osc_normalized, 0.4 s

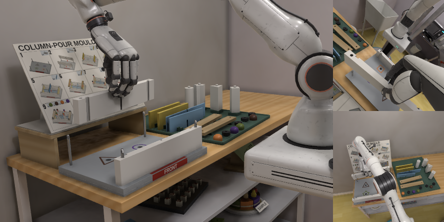R 616 181 224, 19 2 -98, -96 -18 -19, 17, tips 21 47 177, 30 86 179, 5 84 178, -17 81 173, -39 82 156. Base. Camera -218 1007 426, 60 -77 -23, -79 -61 -4

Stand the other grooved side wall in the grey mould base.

[0.124, 0.088, -0.145, 0.002, 0.001, -0.175, 0.97, 0.000, 0.000, 0.000, 0.000, 0.000, 0.000, 0.000, 0.000, 0.000, 0.000, 0.000, 0.000, 0.000, 0.000, 0.000, 0.000, 0.000, 0.000]
